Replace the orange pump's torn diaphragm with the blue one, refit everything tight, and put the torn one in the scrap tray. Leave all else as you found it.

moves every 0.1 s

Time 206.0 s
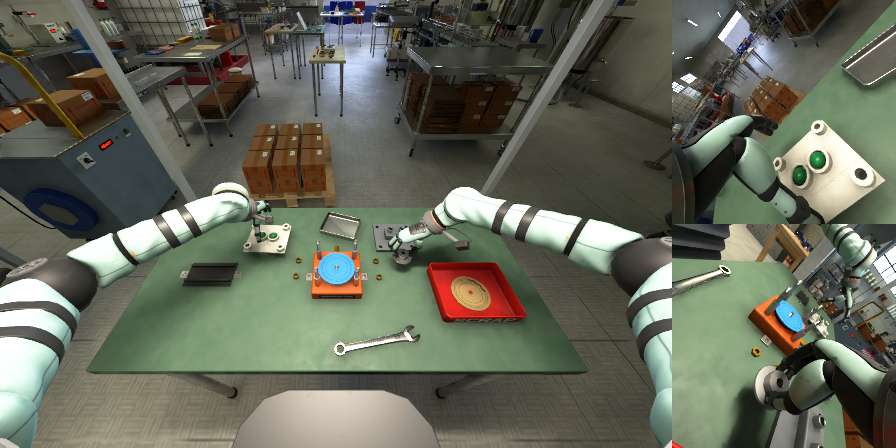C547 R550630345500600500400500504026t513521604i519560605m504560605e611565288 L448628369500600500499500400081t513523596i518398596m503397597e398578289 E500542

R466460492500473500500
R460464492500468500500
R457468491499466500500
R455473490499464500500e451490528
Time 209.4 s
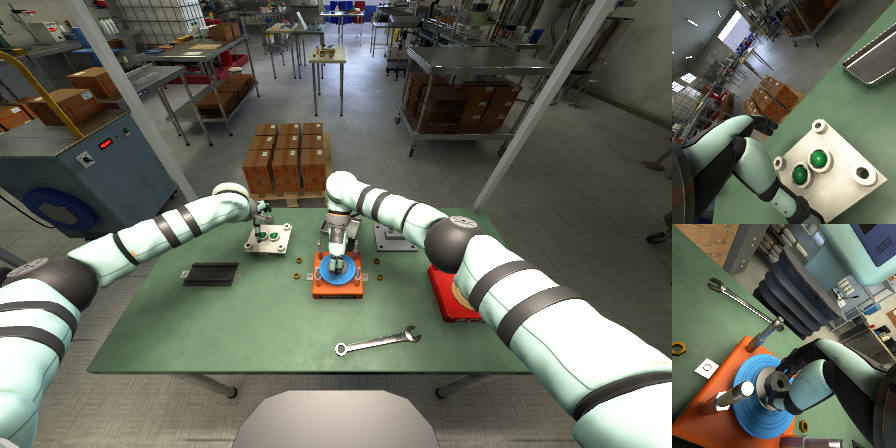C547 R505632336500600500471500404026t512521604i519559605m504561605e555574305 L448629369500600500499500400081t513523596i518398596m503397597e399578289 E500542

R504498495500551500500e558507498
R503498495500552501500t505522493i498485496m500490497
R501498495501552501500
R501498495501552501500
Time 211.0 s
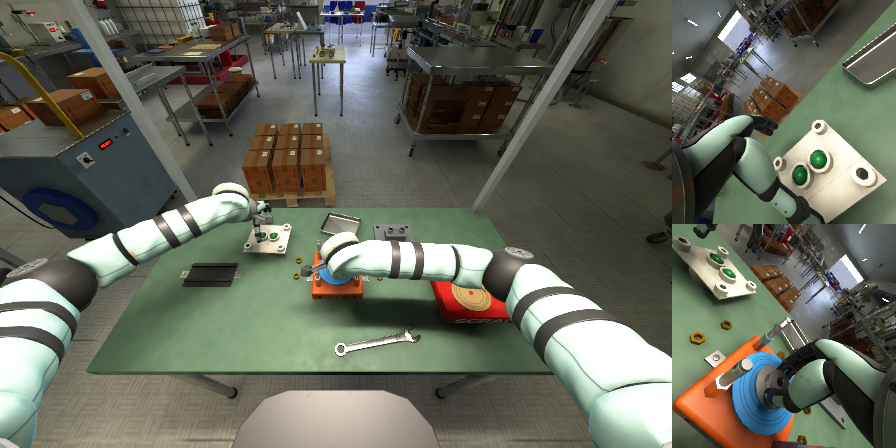C547 R504632335499600499509501600026t516523604i517561606m503561606e576587298 L448629369500600500499500400081t513523596i518398596m503397597e399578289 E500542

R501498498501544499500t499519493m501489496e460513498
R501498497501529499500
R501498497501511500500
hold
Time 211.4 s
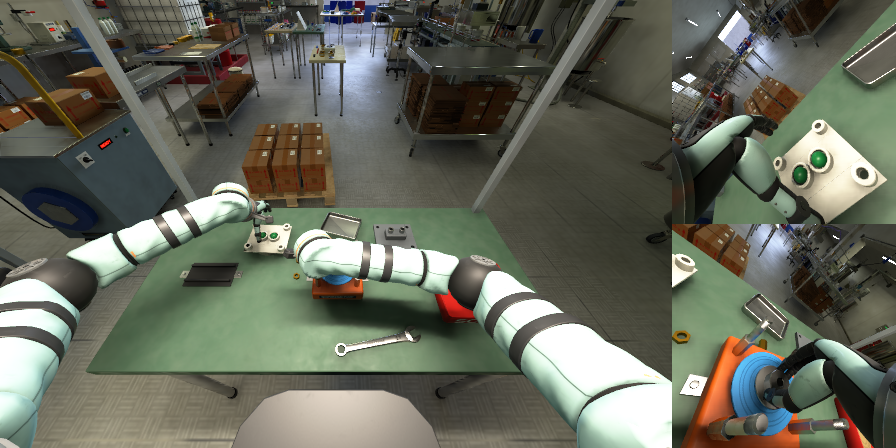C547 R504632335500600500550500586026t516523604i517561606m504561605e565591297 L448628369500600500499500400081t513523596i518398596m503397597e399577289 E500542

R501498497500501500500
Rt498520493i499483495
Rt498518494i499484495m500491496
R503498497t499508498i500493499m500496499
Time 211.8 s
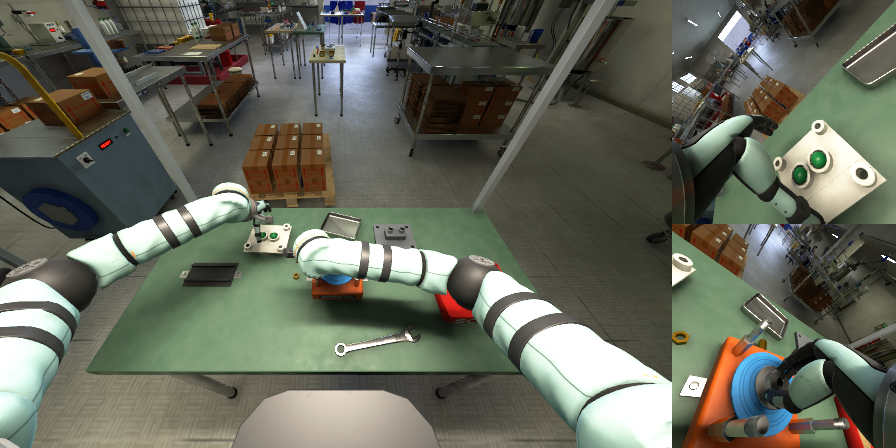C547 R503632335500600500551500586026t515522604i517561605m503561605e564591297 L448628369500600500499500400081t513523596i518398596m503397597e399577289 E500542

R504497498500499500500t501500500i500501500m501500500
R504497498500491500500t500499500m500501500
R504497498500481500500t500499500i500502500m500502500
R503497498500469500500t499499500i500502500m500503500
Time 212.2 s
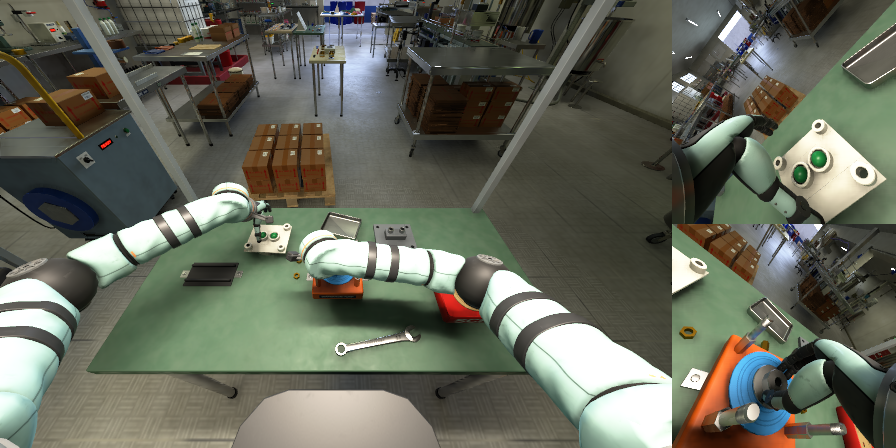C547 R504632336500600500538500592030t517520605i518563606m504562605e569590298 L448628369500600500499500400081t513523596i518398596m503397597e399578289 E500542

R502497499499458500500t499498500i500503500m500504500
R501498500499451500500t499497500m500501500
R501498500500448501500t500498500i500502500e539478499
R501498499500449501500t499497500i500499500
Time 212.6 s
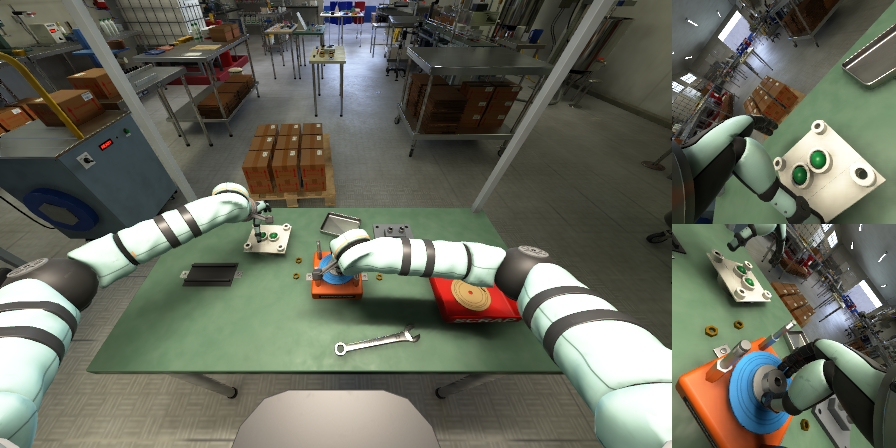C547 R504632336501600500469500595035t516517604i518566606m504565605e584583298 L448629369500600500499500400081t513523596i518398596m503397597e398578289 E500542

R500497499499450501500t498498500m500499500
R500498499499452500500i500498500
R500498499499456501500t498499500
R500498498499458501500
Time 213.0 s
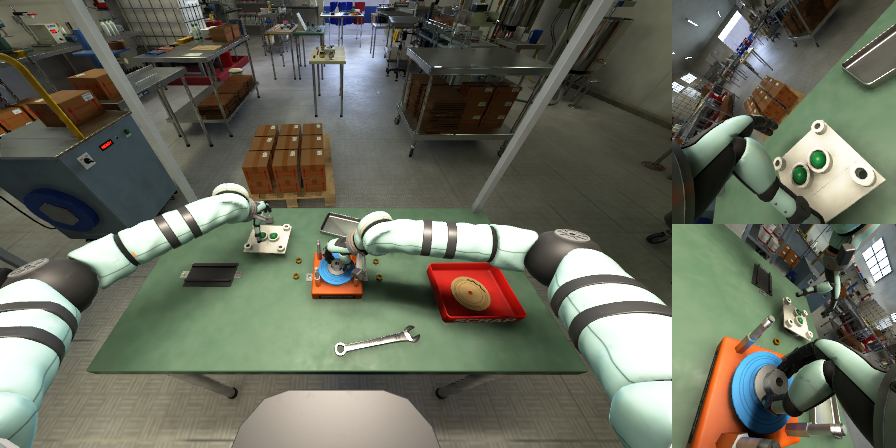C547 R504632336501600500414501551036t514516605i518564606m504564605e591573299 L448629369500600500499500400081t513523596i518398596m503397597e398578289 E500542

R500498497500460501500e494497504
R500497498500458501500
R500498498499454501500
R500498498499451501500
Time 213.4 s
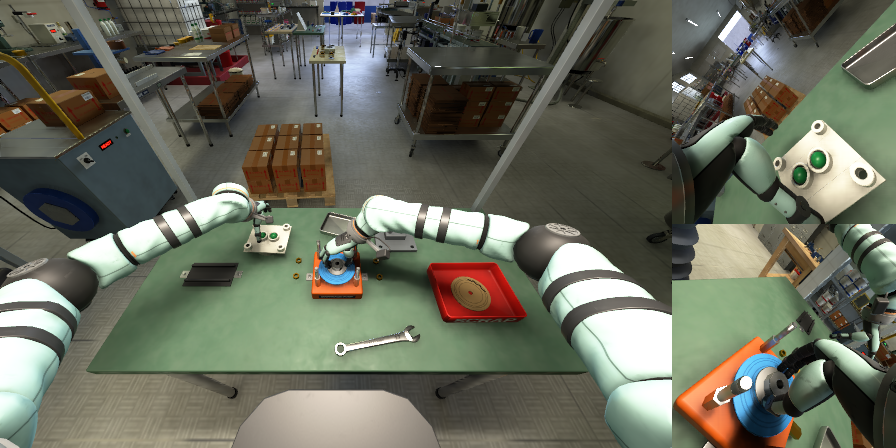C547 R504631336501600500401501488036t513515605i518564606m504564605e586574301 L448628369500600500499500400081t513523596i518398596m503397597e398578289 E500542

R501498499499449500500
R501498499500449500500
R500498499500449500500
R500499499500449500500
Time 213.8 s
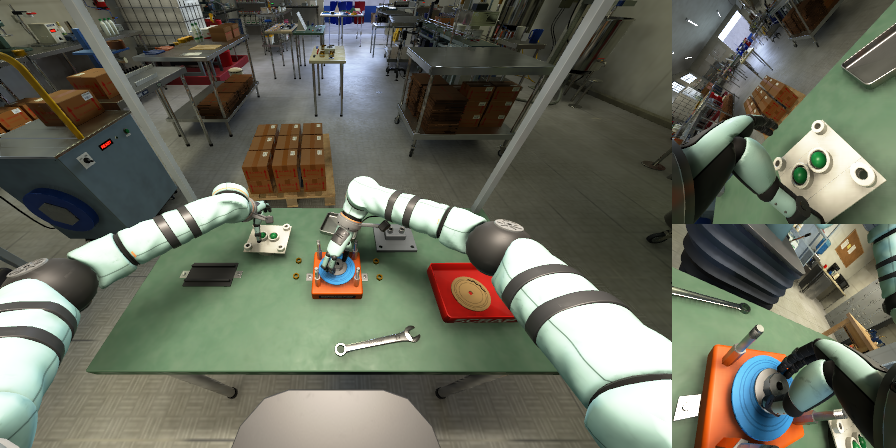C547 R504631336499600500438499421036t513515605i518564606m504564605e566574305 L448628369500600500499500400081t513523596i518398596m503397597e398578289 E500542

R501499499500449499500
R501498498501452499500
R501498498501457499500
R502499499501471498500t499500500
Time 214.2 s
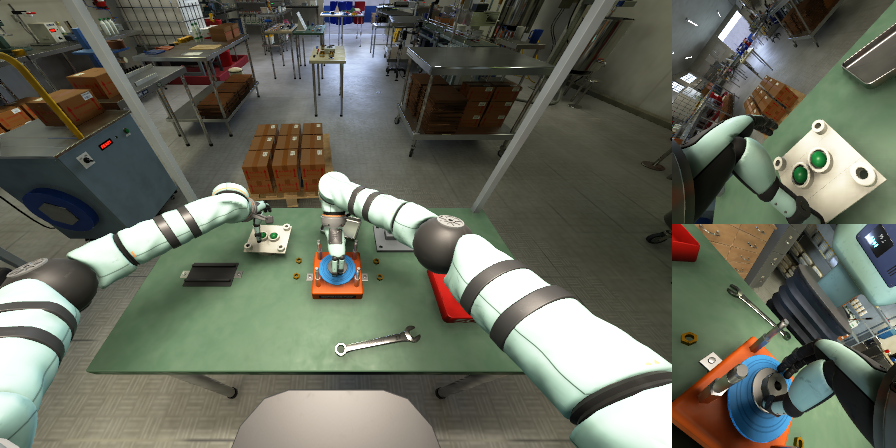C547 R504632336498600499506499400036t513515605i518564606m504564605e544572304 L448629369500600500499500400081t513523596i518398596m503397597e399578289 E500542

R502498498501488498500
R502498498
hold
hold
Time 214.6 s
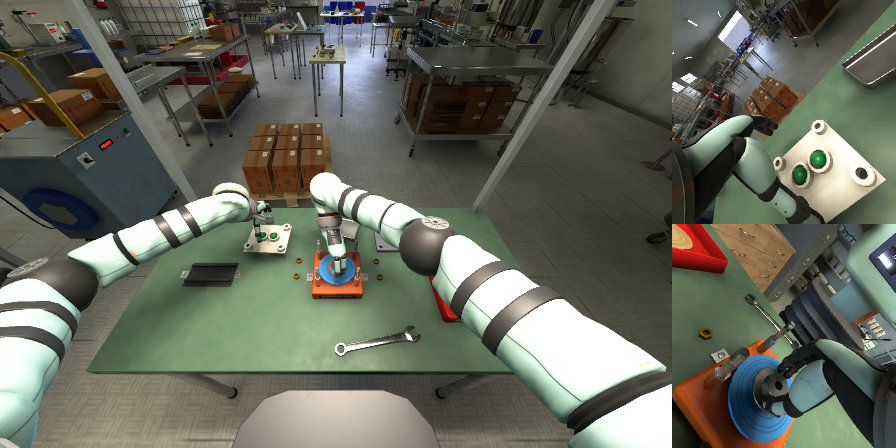C547 R504632336500600499517499401037t512515605i518564606m504564605e540571303 L448628369500600500499500400081t513523596i518398596m503397597e399578289 E500542

hold
Rt500501500i500497500m500499500
R501499498t500505500i500494500m500495500
Ri500494500m500495500
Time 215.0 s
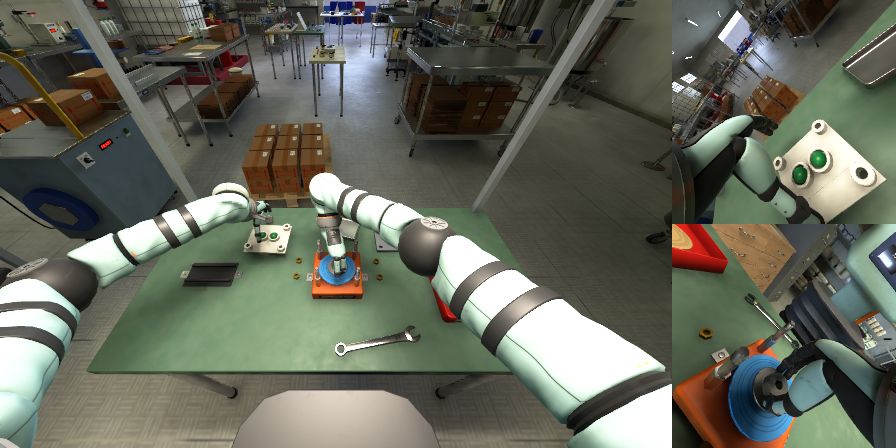C547 R504632336500600499516499401032t513516605i518560606m504561605e539571303 L448628369500600500499500400081t513523596i518398596m503397597e399578289 E500542

R501498497500502500500t500501500i500494500m500495500
R501498497500512501500t500501500i500497500m500499500
R502498497501524501500t501511498i500493498m500498499
R502498498501536500500t502521495i499488496m500495498e537503507
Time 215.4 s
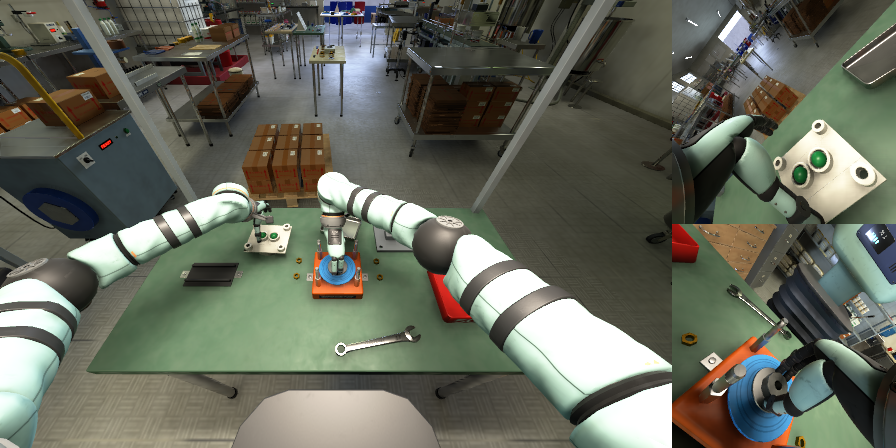C547 R504632336500600500490500400028t512517605i518557606m504558605e546572304 L448629369500600500499500400081t513523596i518398596m503397597e399578289 E500542

R502498498500545500500t503527492i499485495m500494498
R502498498500549501500t504525492m500494498
R501498497500550501500t505526492i499484495m500492497
R500498497500551501500e552505494
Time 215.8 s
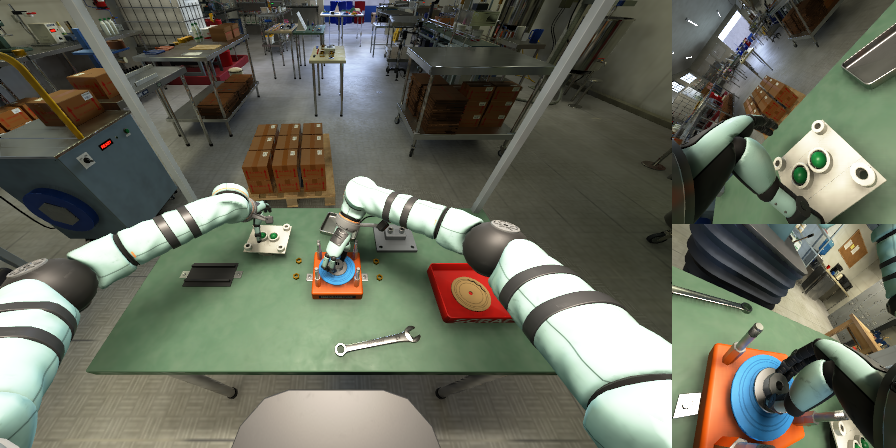C547 R504632335501600500425501434026t511518604i517557605m503558605e568575304 L448629369500600500499500400081t513523596i518398596m503397597e398578289 E500542

R500498497500552501500
R501498497501551501500
R501499498501550500500
R501499499500547500500
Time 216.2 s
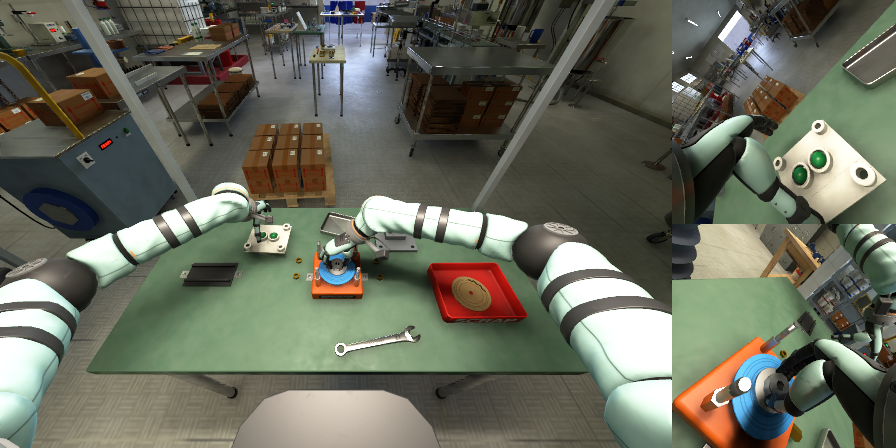C547 R504632335501600500400501505026t511519604i517557605m503559605e587573301 L448628369500600500499500400081t513523596i518398596m503397597e398577289 E500542

R502498500500544501500
R502498500501542501500
R502499500501540500500
R503498500501543500500
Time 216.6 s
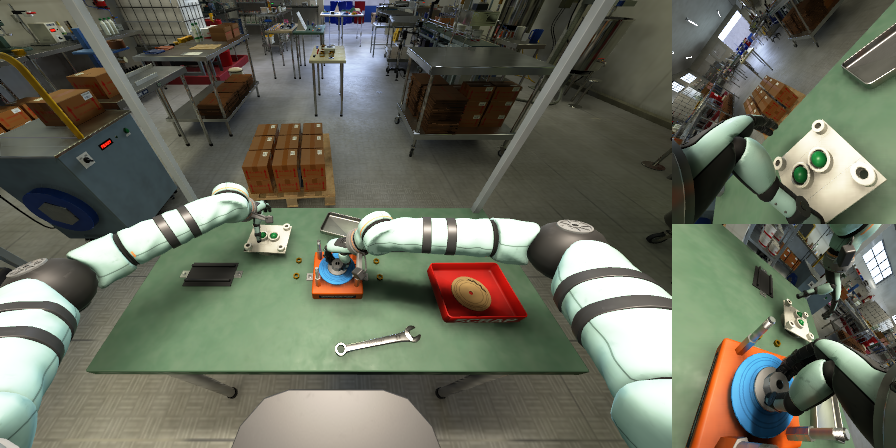C547 R504632336501600499422501563026t512520604i517558606m503559605e591571300 L448628369500600500499500400081t513523596i518398596m503397597e399578289 E500542

R503498499501546500500t504523493i500482494
R503498499501549500500
R502498498501551500500
R502498498501551499500
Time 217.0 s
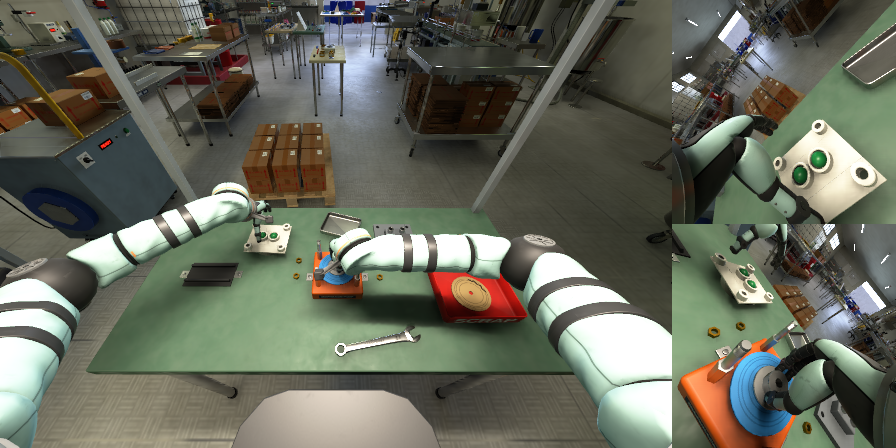C547 R504632336499600499486501599026t513521604i519559606m503559605e584579300 L448628369500600500499500400081t513523596i518398596m503397597e399577289 E500542

R502498498501550499500t502520494
R502498498502547499500
R502498497501540499500
R502498497501523499500m501492498
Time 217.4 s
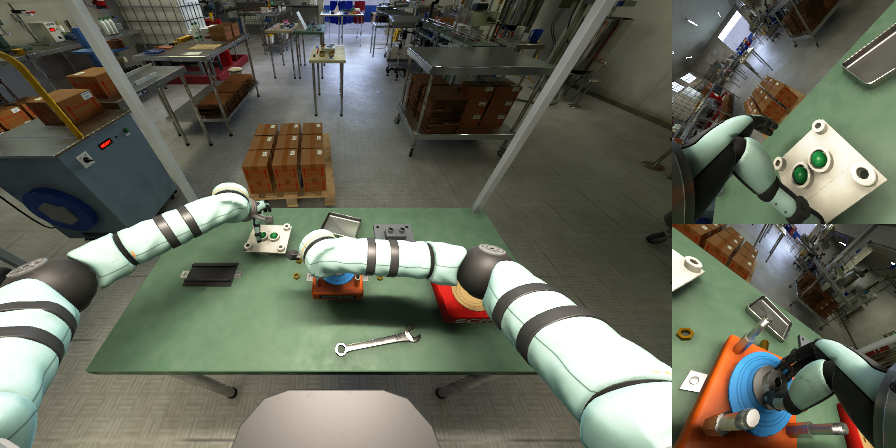C547 R504632335499600500548501588026t514520604i520559606m503558605e568586300 L448628369500600500499500400081t513523596i518398596m503397597e399577289 E500542

R502498498501508499500i497482494
Rt500520494
Rt500520494m501493498
R501498498500500500500i499483495
hold
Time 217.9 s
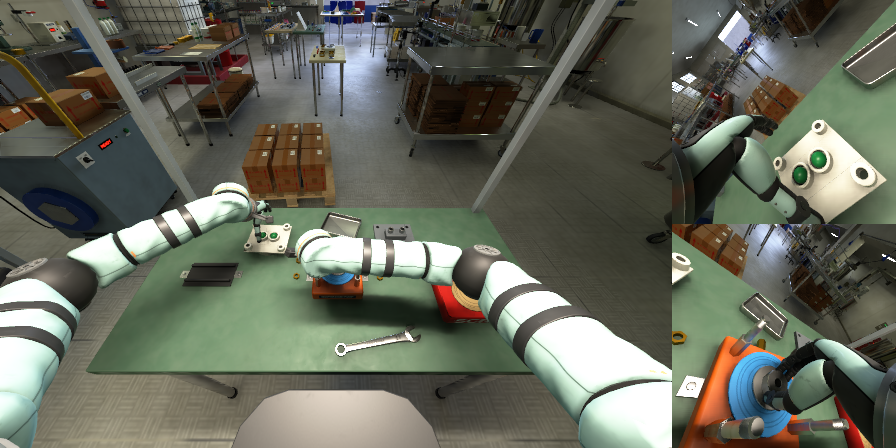C547 R504632336499600500551500586026t515520605i518559606m503558605e566586300 L448628369500600500499500400081t513523596i518398596m503397597e399577289 E500542

hold
hold
R501498499500500500500
hold
R501498498t499519494
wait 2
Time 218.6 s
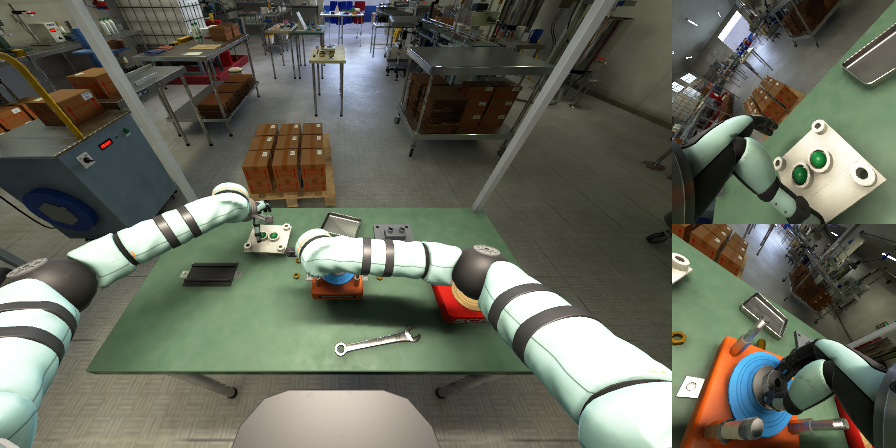C547 R504632336499600500552500586026t514520604i519559606m504558605e566586300 L448628369500600500499500400081t513523596i518398596m503397597e399578289 E500542

Rt499509498i499492498m500497499
R501498497500499499500t501500500i500501500m500501500
R501497497500492499500t500499500i500501500
R501497498500481499500t500498500i500501500m500501500
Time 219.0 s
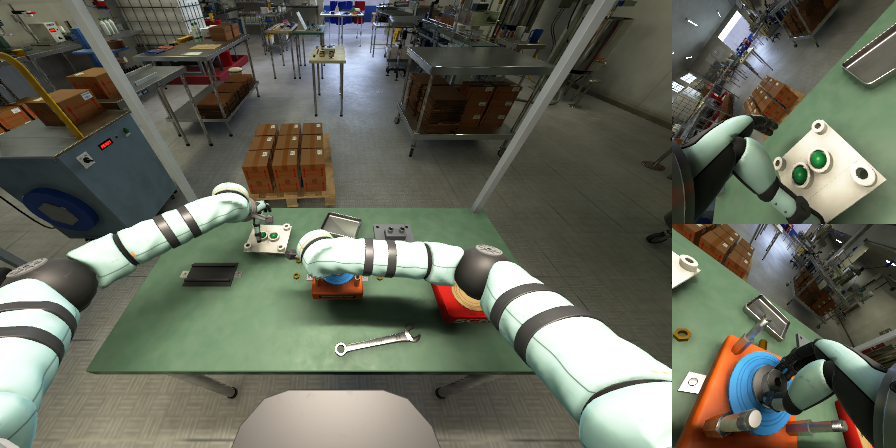C547 R504632335500600500544500590030t515518605i520562606m503560606e567586300 L448628369500600500499500400081t513523596i518398596m503397597e399578289 E500542

R501497499500469500500t500498500i500501500m500502500
R501497499499458500500t500497500i500502500m500503500
R502498499499451500500t499496500i499503499m500504500
R501499499500449500500t498498500i498502499m500502500e538481498
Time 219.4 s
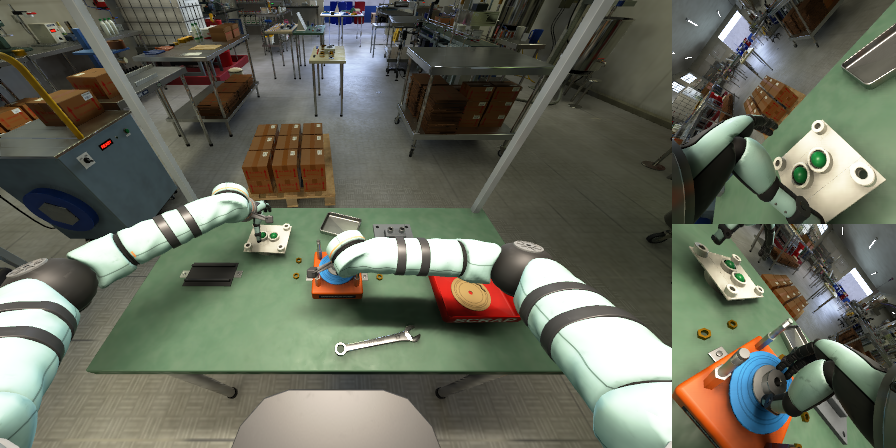C547 R504632336501600500479500598036t515515605i519564606m503563606e580583299 L448628369500600500499500400081t513523596i518398596m503397597e398578289 E500542

R501499500500449500500i498500500
R501498500499450500500i499499500
R501498500499453501500
R500499500499457501500
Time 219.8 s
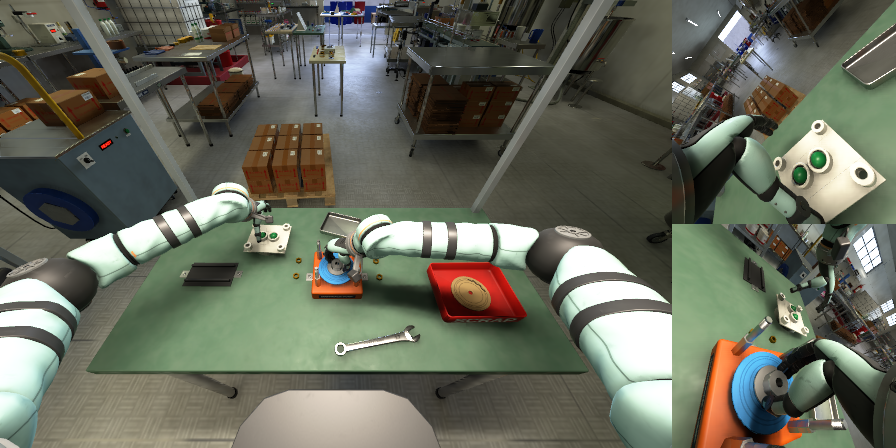C547 R504632336501600500418500558036t513515605i518564605m503564606e591573299 L448628369500600500499500400081t513523596i518398596m503397597e398578289 E500542

R500498499499460501500
R500498498499462500500
R500498498499460500500e487508503
R500498498499455500500
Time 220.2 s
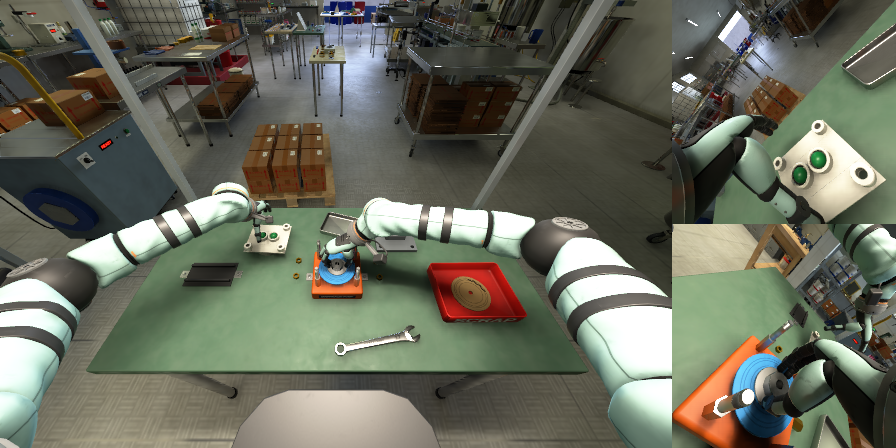C547 R504632336501600500400501500036t513515605i518564605m503564606e589570301 L448628369500600500499500400081t513523596i518398596m503397597e398578289 E500542

R501499498499451500500
R501498499500449501500
R500498499500449501500
R500499499500448499500
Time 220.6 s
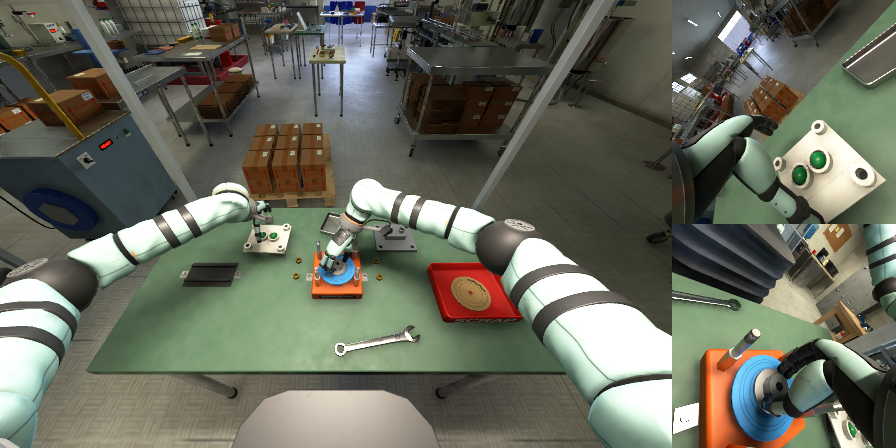C547 R504632335499600500429499430036t513515605i518564605m503564606e573574304 L448628369500600500499500400081t513523596i518398596m503397597e398578289 E500542

R501499499500448499500
R501498499500449499500
R501499499501451499500
R501499499501456499500
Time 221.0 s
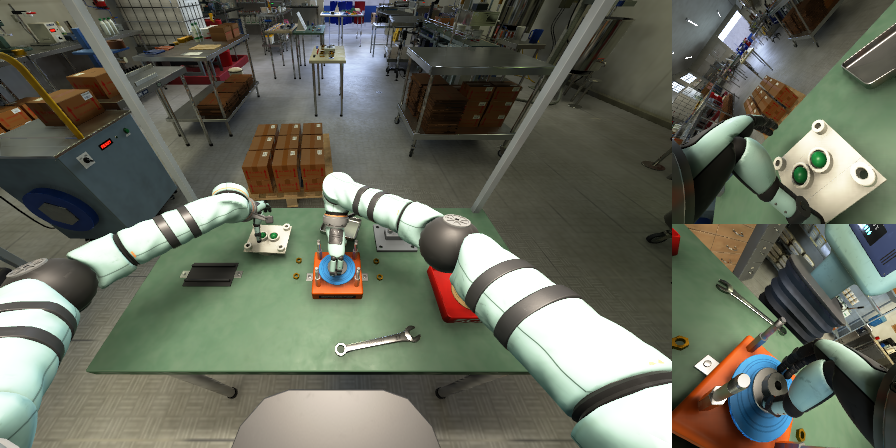C547 R504632336498600499497499400036t513515605i518564605m503564606e549572305 L448628369500600500499500400081t513523596i518398596m503397597e399578289 E500542

R502498498501469498500
R502498498501486498500
hold
hold
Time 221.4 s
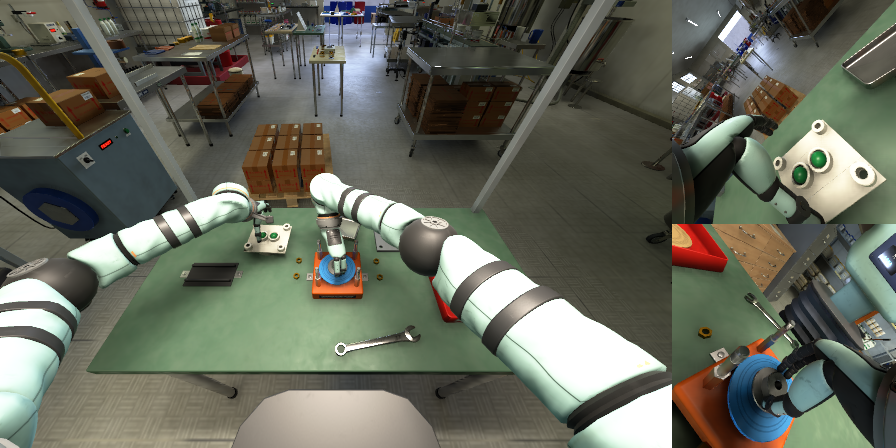C547 R504632336500600499516499401036t513515605i518564605m503564606e540571303 L448628369500600500499500400081t513523596i518398596m503397597e399578289 E500542

Ri500499500m500499500
Rt500505500i500495500m500494500
Ri500495500
Rt499500500i500495500m500494500
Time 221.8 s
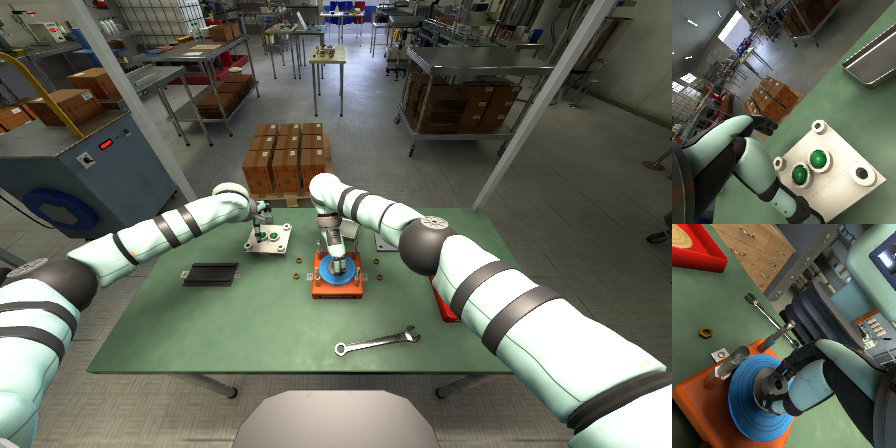C547 R504632336500600499516499401030t513516605i518559605m503559606e540571303 L448628369500600500499500400081t513523596i518398596m503397597e399578289 E500542

R502498498501502500500t500503500i500499500m500499500
R502498498501512500500t500512497i500494498m500497498
R502498498500524500500t502521494i499488496m500495497
R502499498500536501500t503525493i499486496m500492497
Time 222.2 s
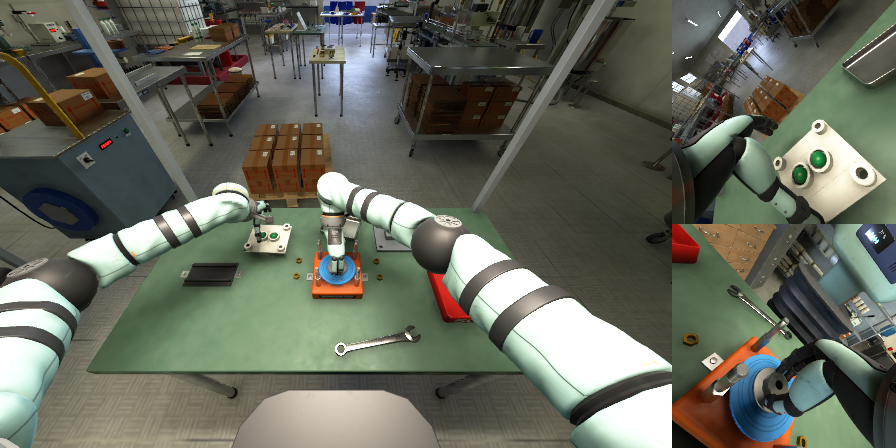C547 R504632336501600500490500400027t512518604i518557605m503558605e545572304 L448628369500600500499500400081t513523596i518398596m503397597e399578289 E500542

R501498497500545501500
R501498497500550500500t503524493i499486496m501491498
R501498497500552500500
R501498497501551501500m501492497
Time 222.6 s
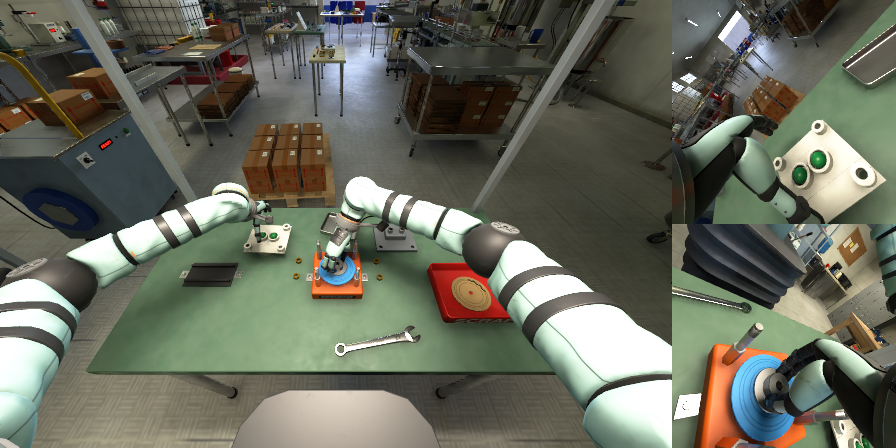C547 R504632335501600500424501435026t511518604i517557605m503558605e568576304 L448628369500600500499500400081t513523596i518398596m503397597e398578289 E500542

R500498498501551501500
R500499498500552501500
R501499498500551501500t506525492e535493492
R501498499501547501500
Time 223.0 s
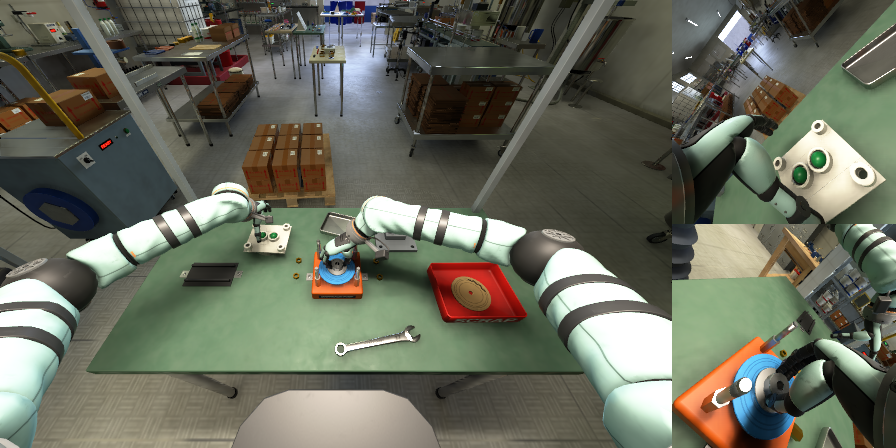C547 R504632336501600500400501506026t511519604i517557605m503559605e587576300 L448628369500600500499500400081t513523596i518398596m503397597e398577289 E500542

R501498500501543501500
R502498500500540501500
R502498500500539500500t504523493i500485495m500490497e502509496
R502498500501542500500
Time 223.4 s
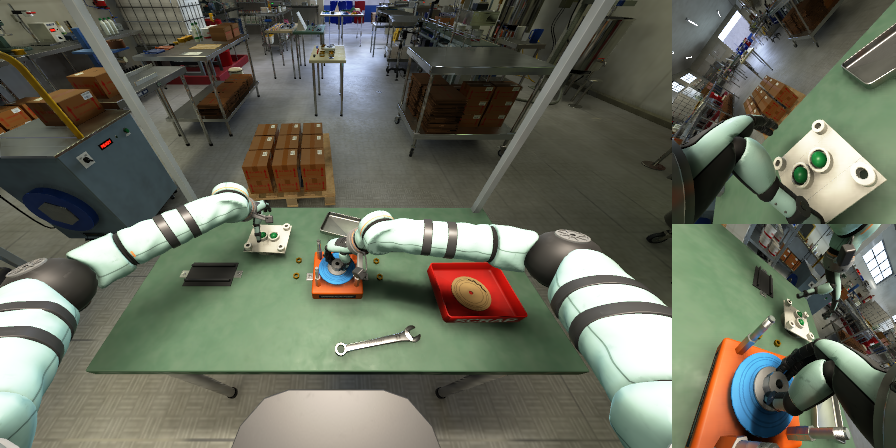C547 R504632336500600499422501563026t514520604i518559605m503559605e592575298 L448628369500600500499500400081t513523596i518398596m503397597e398577289 E500542

R502498499501546500500
R502498498501549500500
R502498498501551499500
R502498498501552499500t501521493i498483495
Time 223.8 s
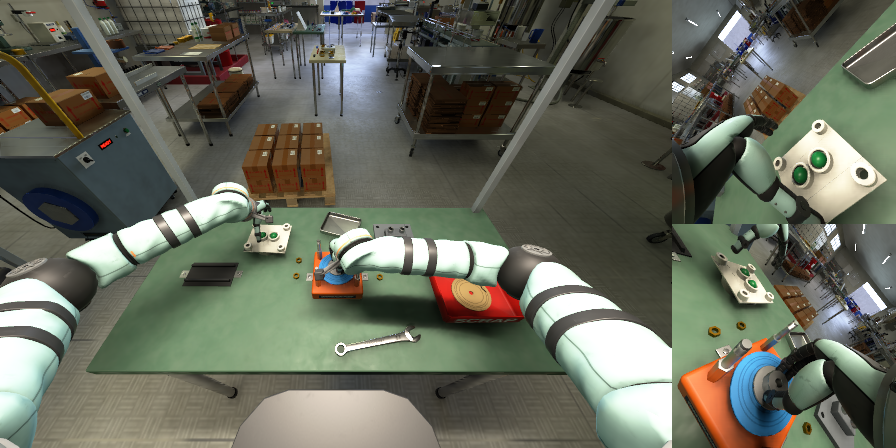C547 R504632336500600499486501599026t515521604i519559605m503559605e584583298 L448628369500600500499500400081t513523596i518398596m503397597e399577289 E500542

R502498498501551499500
R502498498501547499500e459515499
R502498498501540499500
R502498498501523499500t499521493
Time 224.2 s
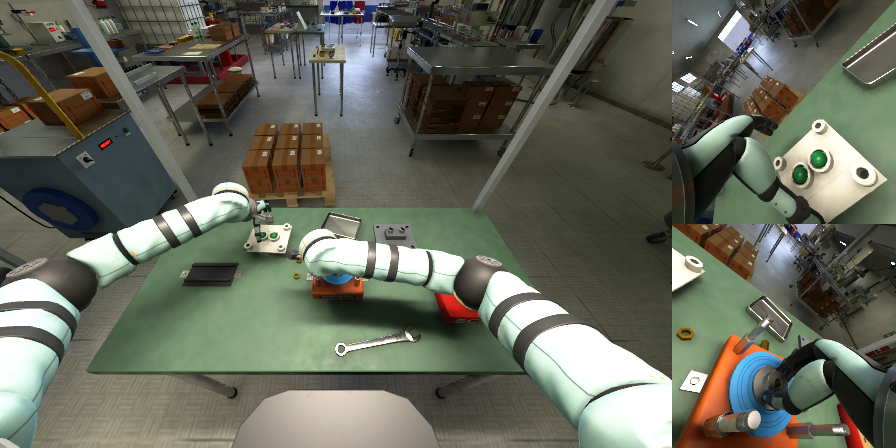C547 R504632336499600499548501588026t516520604i517559605m503558605e567591297 L448628369500600500499500400081t513523596i518398596m503397597e399577289 E500542

R502498497501508499500
hold
Rt498522493
R501498498500500500500
hold
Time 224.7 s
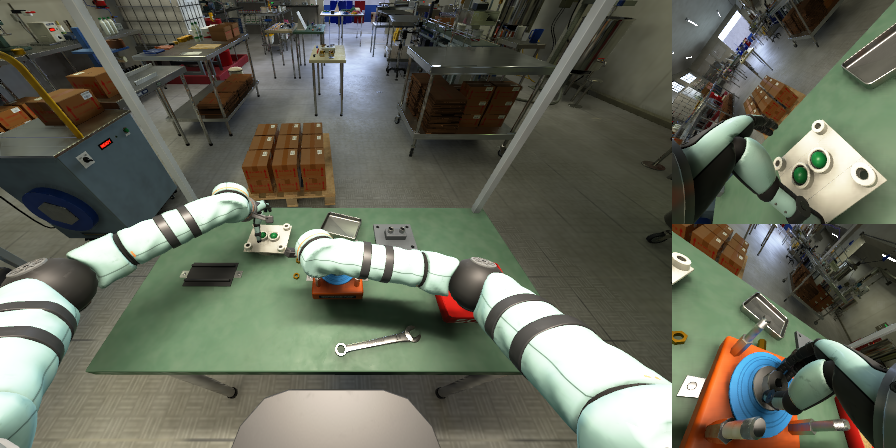C547 R504632336499600500551500586026t516520604i517559605m503558605e565591297 L448628369500600500499500400081t513523596i518398596m503397597e399577289 E500542

Rt497521493i500483495
hold
R501498498500500500500
hold
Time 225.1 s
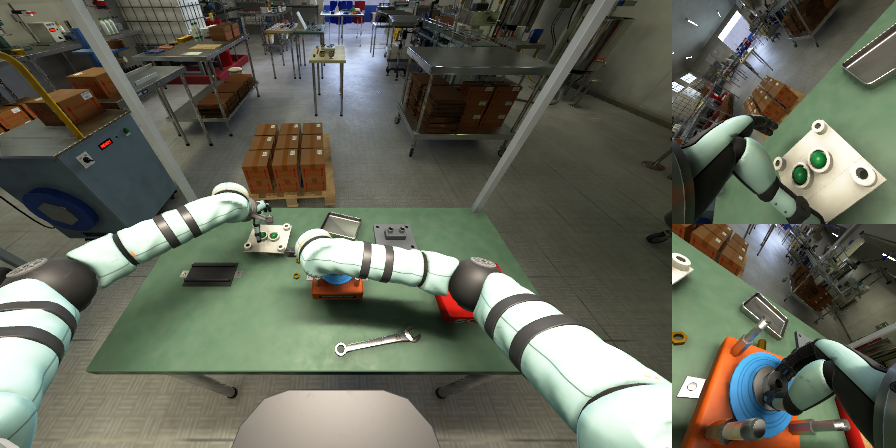C547 R504632336499600500551500586026t515520604i519559605m503558605e565591297 L448628369500600500499500400081t513523596i518398596m503397597e399577289 E500542

R501498498
hold
R501498498500500500500
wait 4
R502498498500499499500t498512497i499491498m501495498
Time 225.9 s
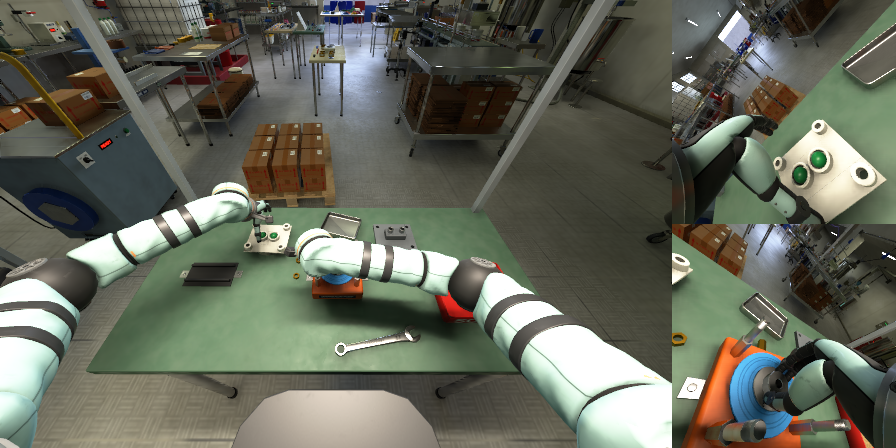C547 R504632336499600500552500585026t514520604i519558605m503558605e565591297 L448628369500600500499500400081t513523596i518398596m503397597e399577289 E500542

R502498497500497499500t500501500i500499500m500499500
R502497497500488499500t500499500i500501500m500501500
R502497497499477499500t500499500i500501500m500501500
R502497498499464499500t499498500i500501500m500502500
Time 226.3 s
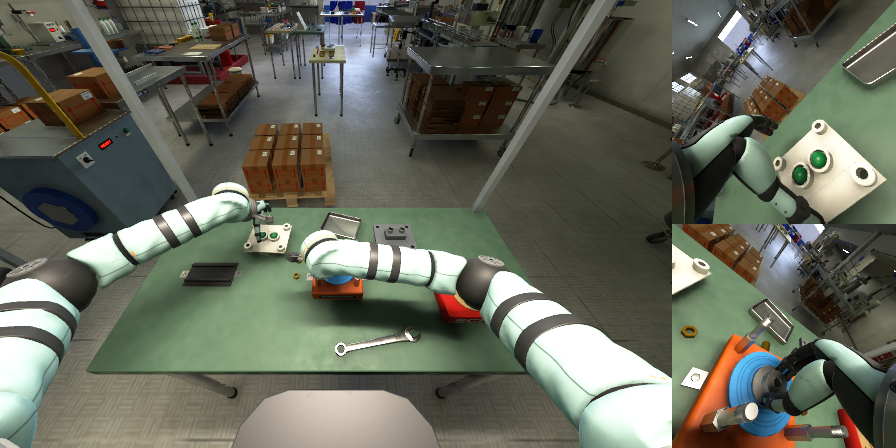C547 R504632336500600500535500594030t515518604i519561606m503560606e569590298 L448628369500600500499500400081t513523596i518398596m503397597e399577289 E500542

R501497499500454500500t500497500i500501500m500503500
R501498499500450501500t500496500i500502500m500504500
R501498500499449500500
R501498500499450500500i500501499e529476501
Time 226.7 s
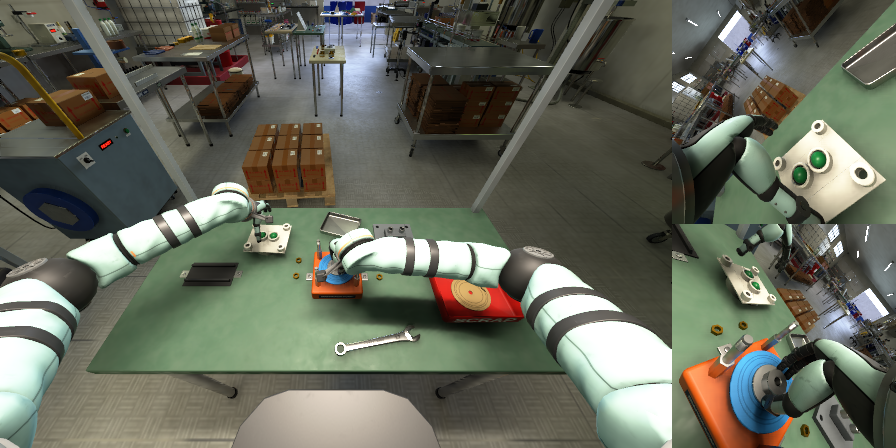C547 R504632336501600500463500593037t514515604i519564606m503563606e586583298 L448628369500600500499500400081t513523596i518398596m503397597e398578289 E500542

R500498500499451501500
R500499500499454501500t499500500i500499500
R500499499499458501500
R500498498499460500500t499501500i499499500
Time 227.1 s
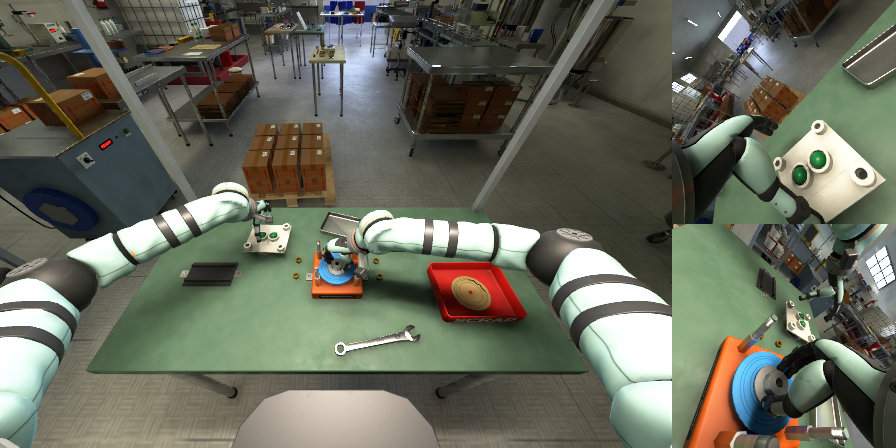C547 R504632336501600500411500546037t514514604i519564605m503564606e592573299 L448628369500600500499500400081t513523596i518398596m503397597e398577289 E500542

R500498498499460500500t499501500
R499498498499457500500
R500498498499453501500
R501498499499450501500
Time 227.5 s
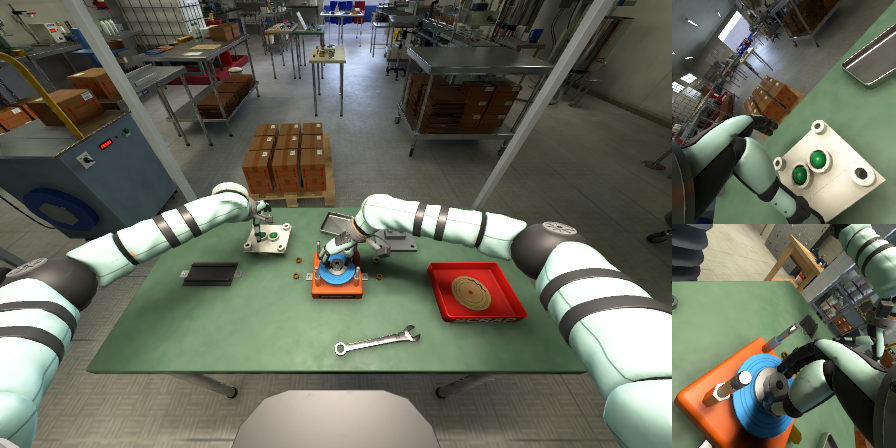C547 R504631336501600500402501482036t513515604i518563605m503564606e585574302 L448628369500600500499500400081t513523596i518398596m503397597e398577289 E500542

R501499499500449501500
R500499499500449500500
R500498499500449499500
R501498499500448499500
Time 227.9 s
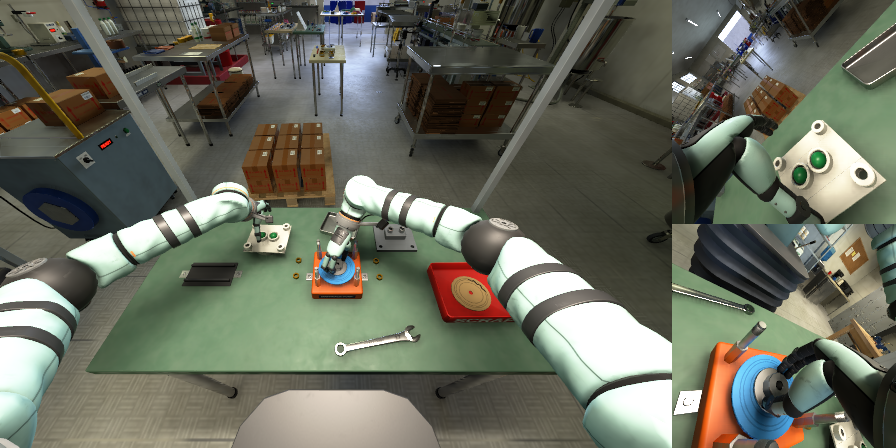C547 R504632336499600499443499418036t513515604i518563605m503564606e564574305 L448628369500600500499500400081t513523596i518398596m503397597e398577289 E500542

R501499498501449499500
R501499498501453499500
R501499499501460499500
R501498499501476499500
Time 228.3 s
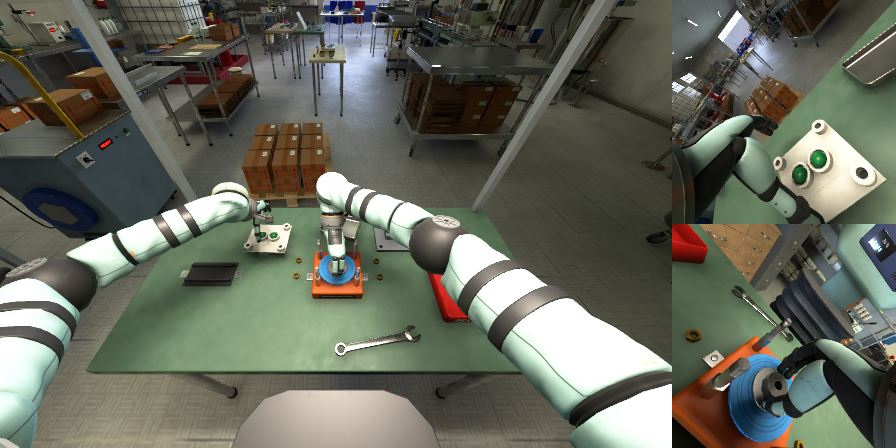C547 R504632336498600499509499400036t513515604i518563605m503564606e542572303 L448628369500600500499500400081t513523596i518398596m503397597e399577289 E500542

R502498498
hold
hold
Rt500503500i500498500m500496499
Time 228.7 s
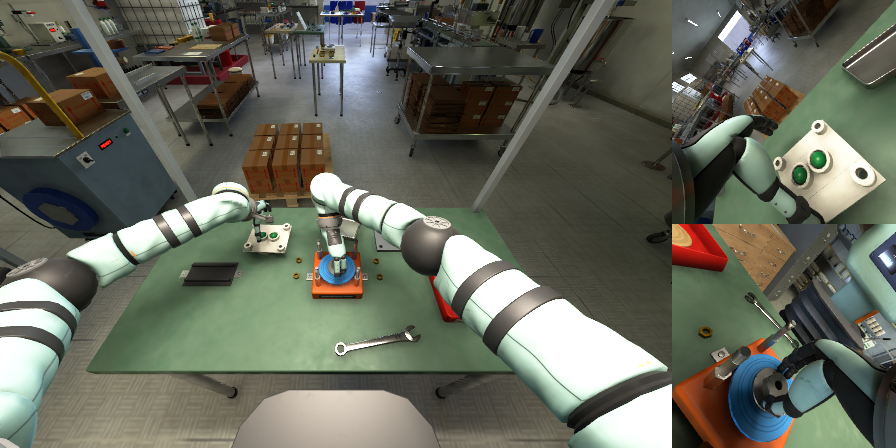C547 R504632336499600500516500401036t513515604i518563605m503564606e540571303 L448628369500600500499500400081t513523596i518398596m503397597e398577289 E500542

Rt500505500i500496500m500494499
hold
R502498498500502500500t500499500i500496500m500495500
R502498498500511500500i500496500
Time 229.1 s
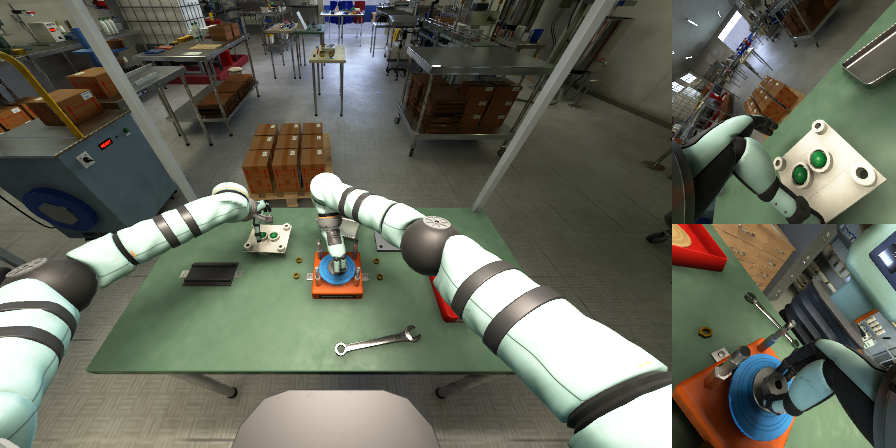C547 R504632336500600500515500401030t513516605i518560605m503558605e541571303 L448628369500600500499500400081t513523596i518398596m503397597e399577289 E500542

R502498498500523500500t500506499i500498500m501500500
R502499498501536500500t501516497i500493498m501497499
R501499498501545500500t502524493i499488496m500494497e549505506
R501498498500550501500t503524493i499487496m500491497
